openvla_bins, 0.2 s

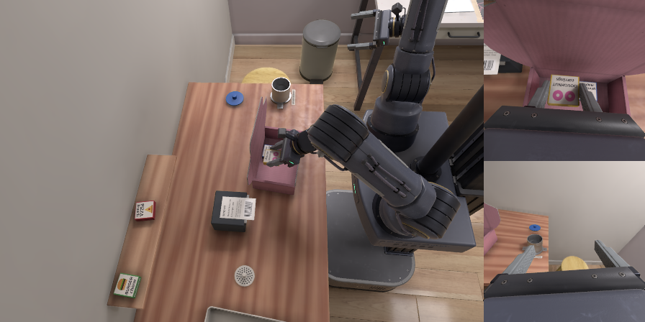R 396 -462 1166, -89 -7 46, 17 -97 18, 110. L 105 -17 1132, -58 26 77, 21 -87 45, 53. Base. Camera 1904, -8 -48 -87

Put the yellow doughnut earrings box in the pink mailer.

128 128 128 128 128 128 255 126 133 137 128 128 128 117 128 128 128
